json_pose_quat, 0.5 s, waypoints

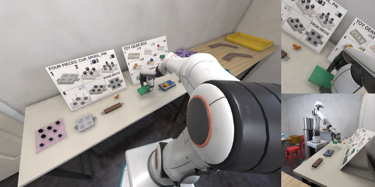R 514 -29 85, -3 8 -100, 94 34 1, 31, tips 22 30 177, 21 102 178, 9 63 89, -14 60 80, -31 59 73. Base. Head -15 49. Camera 16 137 621, 64 -17 -75, -25 -97 0
{"arm": {"position": [0.514, -0.029, 0.085], "rotation": [0.035, -0.572, -0.819, -0.028], "gripper": 0.031, "thumb": [0.022, 0.030, 0.177], "index": [0.021, 0.102, 0.178], "middle": [0.009, 0.063, 0.089], "ring": [-0.014, 0.060, 0.080], "little": [-0.031, 0.059, 0.073]}, "base": [0.000, 0.000, 0.000], "head": [-0.254, 0.850]}

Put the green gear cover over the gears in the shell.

{"arm": {"position": [0.553, -0.149, 0.088], "rotation": [0.039, -0.581, -0.813, -0.025], "gripper": 0.016, "thumb": [0.022, 0.038, 0.176], "index": [0.023, 0.095, 0.177], "ring": [-0.015, 0.062, 0.079], "little": [-0.031, 0.059, 0.072]}}
